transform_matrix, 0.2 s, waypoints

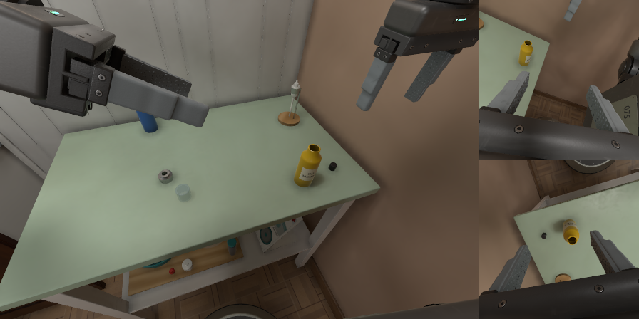R 384 -278 338, 1 -1 -100, -14 99 -2, 81. L 326 25 390, 11 -84 -53, -95 -25 19, 79. Base. Camera 128 -10 500, 68 -8 -73, -12 -99 0
right matrix: -0.990 -0.142 0.013 0.384 -0.142 0.990 -0.014 -0.278 -0.011 -0.015 -1.000 0.338; gripper: 0.081
left matrix: 0.294 -0.949 0.114 0.326 -0.478 -0.250 -0.842 0.025 0.828 0.193 -0.527 0.390; gripper: 0.079
base: 0.000 0.000 0.000

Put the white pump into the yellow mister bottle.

right matrix: -0.912 -0.408 0.052 0.427 -0.410 0.910 -0.052 -0.284 -0.026 -0.069 -0.997 0.323; gripper: 0.066
left matrix: 0.467 -0.873 0.141 0.348 -0.496 -0.390 -0.776 0.036 0.732 0.293 -0.615 0.355; gripper: 0.076
